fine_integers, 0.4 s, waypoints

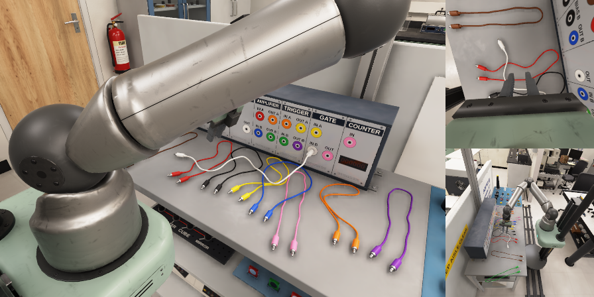R 469 89 920, 5 37 -93, 99 -13 0, 24. Base. Camera -78 -336 1306, 69 50 -53, 59 -81 1
46867,8945,92050,-21508,-18850,-4210,2369,0,0,0

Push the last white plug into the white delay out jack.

42939,19235,87625,-16372,-22824,-3182,2369,-1,8,0
